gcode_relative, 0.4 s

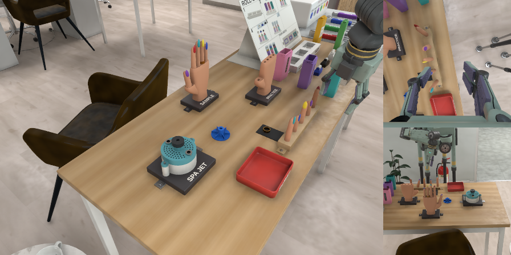R 497 -244 168, 1 -24 -97, -83 54 -14, 71. Base. Camera 680 450 579, 24 -73 -64, -96 -29 -3

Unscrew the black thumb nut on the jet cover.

G91 G1 X52.2 Y78.4 Z7.6 A6.8 B-5.6 C-12.7 S60.2
